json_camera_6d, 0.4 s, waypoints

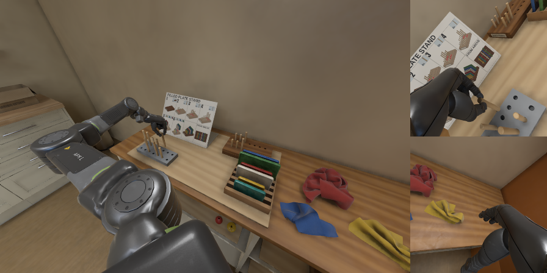R 534 233 173, 1 81 59, 86 -31 40, 96, tips 15 -12 123, 21 106 124, 4 106 125, -13 107 122, -28 104 102. L -244 -16 774, 7 78 62, -82 40 -41, 0, tips 15 -36 124, 16 -57 126, 7 -44 66, -10 -41 58, -21 -40 53. Base. Head 60 36. Camera 611, -2 -80 -59
{"right": {"position": [0.534, 0.233, 0.173], "rotation": [-0.506, -0.506, 0.699, 0.863, -0.310, 0.399], "gripper": 0.096, "thumb": [0.015, -0.012, 0.123], "index": [0.021, 0.106, 0.124], "middle": [0.004, 0.106, 0.125], "ring": [-0.013, 0.107, 0.122], "little": [-0.028, 0.104, 0.102]}, "left": {"position": [-0.244, -0.016, 0.774], "rotation": [0.568, 0.482, -0.667, -0.820, 0.396, -0.412], "gripper": 0.000, "thumb": [0.015, -0.036, 0.124], "index": [0.016, -0.057, 0.126], "middle": [0.007, -0.044, 0.066], "ring": [-0.010, -0.041, 0.058], "little": [-0.021, -0.040, 0.053]}, "base": [0.000, 0.000, 0.000], "head": [1.041, 0.625]}

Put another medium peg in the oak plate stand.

{"right": {"position": [0.535, 0.233, 0.173], "rotation": [-0.506, -0.506, 0.699, 0.863, -0.309, 0.400], "gripper": 0.096, "thumb": [0.015, -0.012, 0.123], "index": [0.021, 0.106, 0.124], "middle": [0.004, 0.106, 0.125], "ring": [-0.013, 0.107, 0.122], "little": [-0.028, 0.104, 0.102]}, "left": {"position": [-0.141, -0.035, 0.753], "rotation": [0.522, 0.500, -0.692, -0.851, 0.369, -0.375], "gripper": 0.000, "thumb": [0.017, -0.049, 0.120], "index": [0.018, -0.043, 0.121], "middle": [0.007, -0.044, 0.064], "ring": [-0.010, -0.042, 0.056], "little": [-0.021, -0.040, 0.052]}, "base": [0.000, 0.000, 0.000], "head": [1.041, 0.625]}
